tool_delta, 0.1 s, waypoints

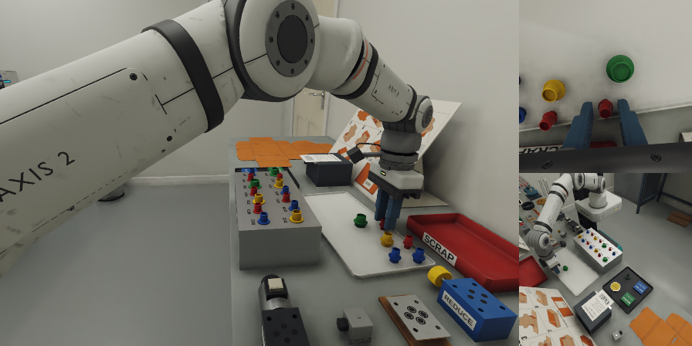R 274 285 497, -1 100 -1, -11 1 99, 27. Base. Camera 1114, 0 34 94, 100 -1 0

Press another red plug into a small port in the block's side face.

R500500499500500499500 B500500500
